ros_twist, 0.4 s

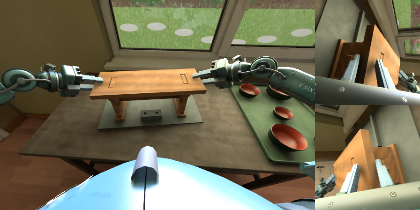R 519 -210 183, 53 67 -53, 0 -62 -78, 35. L 517 211 183, 55 -66 -51, 0 -61 79, 34. Base. Camera 109 -6 478, 68 -5 -73, -7 -100 0

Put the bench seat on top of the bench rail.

right_twist: {linear: {x: 0.000, y: 0.000, z: -0.003}, angular: {x: 0.01, y: -0.01, z: 0.01}}
right_gripper: {position: 0.050}
left_twist: {linear: {x: 0.002, y: 0.000, z: 0.000}, angular: {x: 0.01, y: -0.01, z: -0.01}}
left_gripper: {position: 0.052}
cmd_vel: {linear: {x: 0.000, y: 0.000}, angular: {z: 0.000}}
